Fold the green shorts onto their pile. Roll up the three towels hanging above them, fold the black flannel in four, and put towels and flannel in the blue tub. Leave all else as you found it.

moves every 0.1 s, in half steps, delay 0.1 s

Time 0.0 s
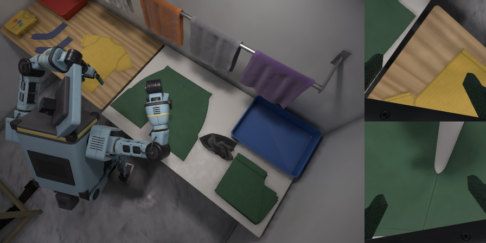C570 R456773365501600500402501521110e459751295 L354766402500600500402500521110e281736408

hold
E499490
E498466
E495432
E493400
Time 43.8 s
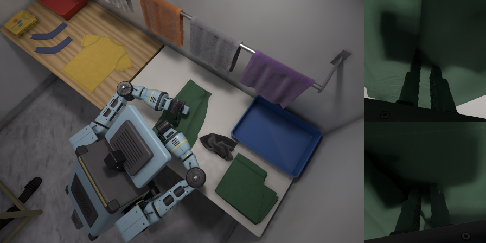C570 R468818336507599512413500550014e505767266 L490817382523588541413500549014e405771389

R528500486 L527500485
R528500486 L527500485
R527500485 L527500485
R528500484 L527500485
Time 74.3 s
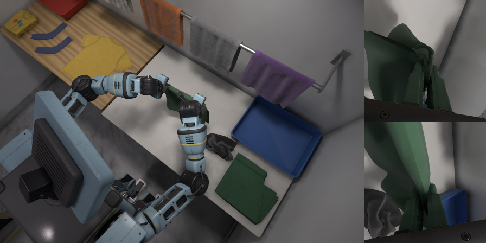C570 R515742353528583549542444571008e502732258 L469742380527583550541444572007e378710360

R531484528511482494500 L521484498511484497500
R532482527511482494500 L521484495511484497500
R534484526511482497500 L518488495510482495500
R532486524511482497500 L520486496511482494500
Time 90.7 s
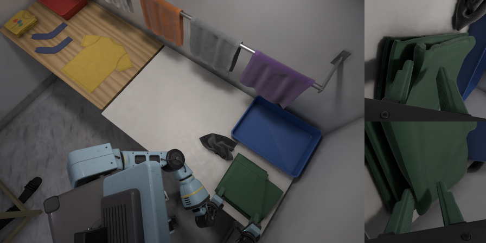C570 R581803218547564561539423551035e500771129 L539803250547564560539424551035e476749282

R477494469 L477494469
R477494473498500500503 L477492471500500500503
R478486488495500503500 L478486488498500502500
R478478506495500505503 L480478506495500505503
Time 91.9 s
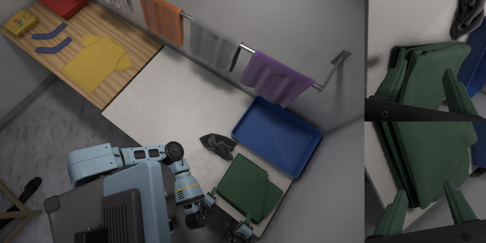C570 R566790218541574554545432558050e501771128 L526790249541574553545432559050e475747292

R488484510495500503500 L488484508
hold
hold
hold
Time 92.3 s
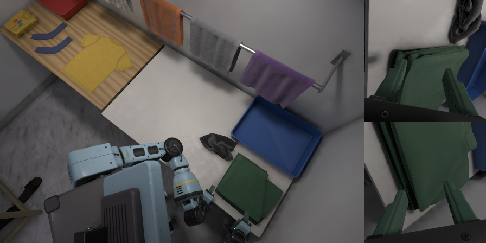C570 R563787221539577551547436561050e503770131 L524787251539577551547436561050e474746295

E502499
E517491
E545476
E579458
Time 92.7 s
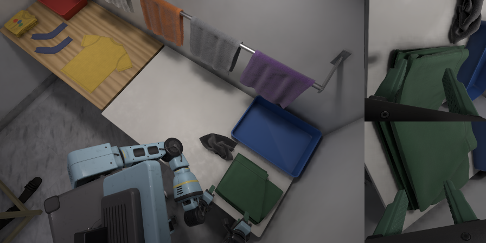C570 R564787221539577551547436560050e503770131 L524787251539577551547436561050e474746295

E611442
E632431
E639427
E632430
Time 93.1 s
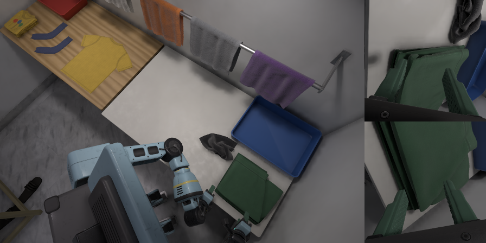C570 R564787220539577551547436560050e503770131 L524787251539577551547436561050e474746295

E611441
E578459
hold
hold
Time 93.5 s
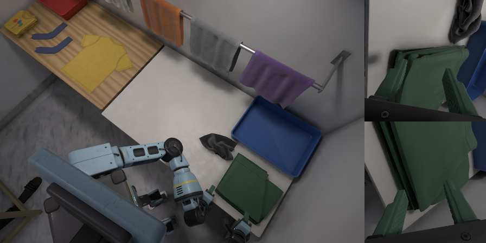C570 R564787220539577551547436561050e503770131 L524787251539577551547436561050e474746295

hold
hold
hold
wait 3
B500502501
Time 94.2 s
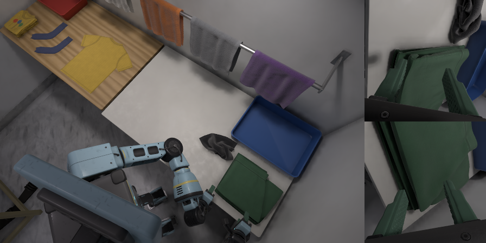C570 R564787220539577551547436561050e503770131 L524787251539577551547436561050e474746295

B499505502
B498508504
B497511506
B496513508
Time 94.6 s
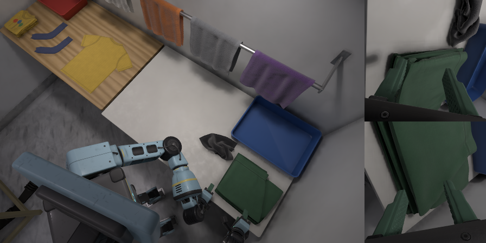C570 R562787224539577551546436561050e502770133 L522787254539577551546436561050e473746297

B496516509
B496519511
B495521512
B494524513
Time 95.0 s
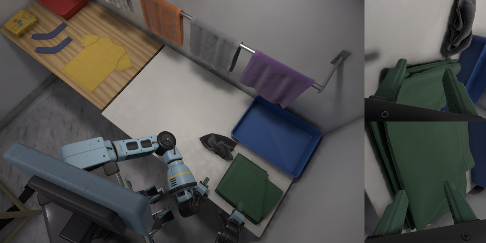C570 R556787235537577552544436562050e499770143 L515787264537577553544436563050e464746306

B493526514
B493528516
B493530517
R500500500 B492532518
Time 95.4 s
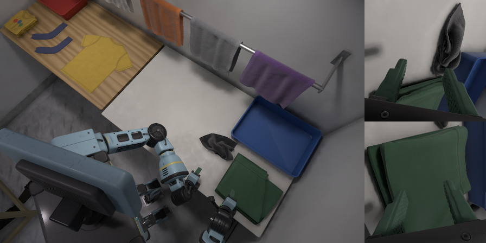C570 R547787250535577554541436564050e495770155 L504787277535577554541436565050e451746317

B491533519
B491535520
B491536520
B491537521
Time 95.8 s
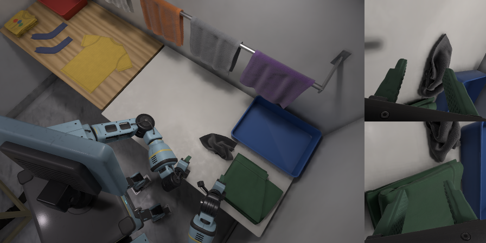C570 R534787268531577556537436567050e488770171 L490787293531577556537436567050e435746329

B490538522
B490539522
B490539522
B490540522
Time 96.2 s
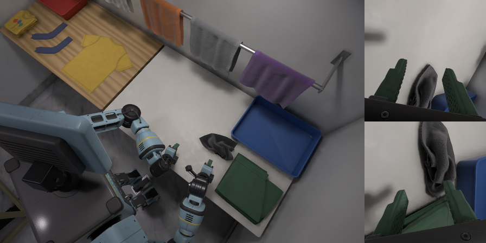C570 R521787286528577558534436569050e481770184 L476787308528577558533436569050e421746339

B489540523
B489539523
B490539522
B490539522
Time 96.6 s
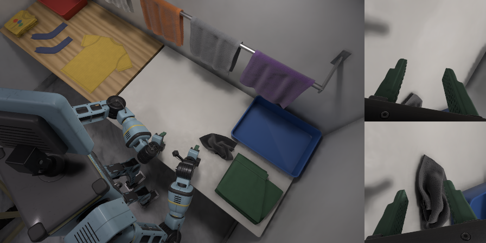C570 R504787305524577560529436571050e472770201 L457787324524577560528436571050e401746352

B490538522
B491537521
B491536520
B491535520
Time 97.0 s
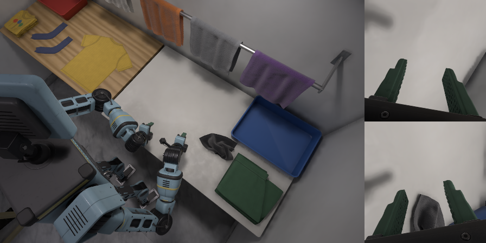C570 R487787323520577561524436573050e461770216 L439787338520577561524436573050e380746362

B491534519
B492533518
B493530517
B493528516
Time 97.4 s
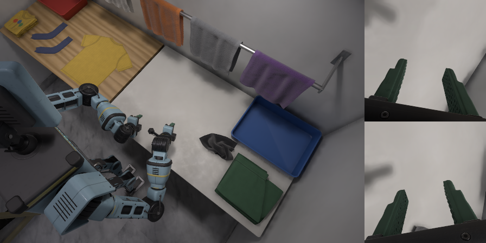C570 R471787337517577562520436574050e451770230 L422787350517577562520436574050e362746371

B493526515
B494524514
B495522512
B495519511
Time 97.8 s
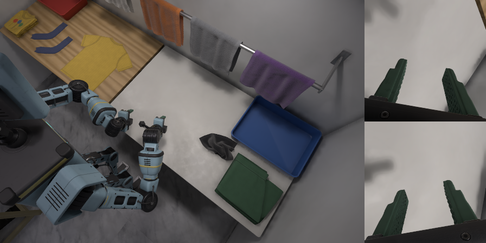C570 R458787348514577563517436575050e443770240 L409787358514577563516436575050e347746377

B496517510
B497514508
B497511506
B498508505
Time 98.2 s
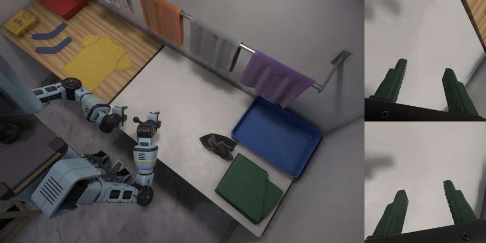C570 R449787354512577563514436575050e436770247 L400787364512577563514436575050e336746381

B499506503
hold
hold
hold
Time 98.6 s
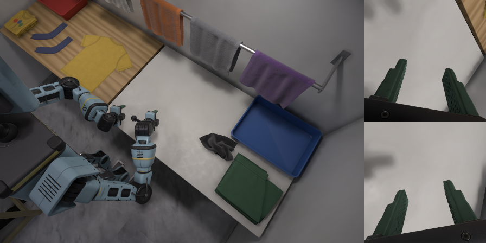C570 R447787356512577563514436575050e435770248 L398787365512577563514436575050e334746381

hold
hold
hold
hold
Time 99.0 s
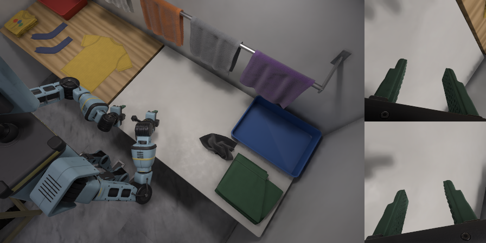C570 R448787356512577563514436575050e435770248 L398787364512577563514436575050e334746381

L502504500494496497500
L504512502487490493500e493502505
L506520505479484490500e489500511
L509524507469478485500e483500514
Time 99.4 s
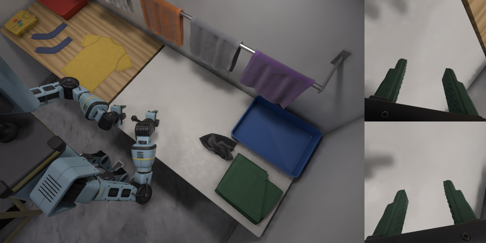C570 R448787355512577563514436575050e435770248 L399789365511580559508441580050e333747382

L514526505460470480500e476502516
L516526503452460477500e472502518
L520524502446452473500e468504521
L526514504438442470500e464504525
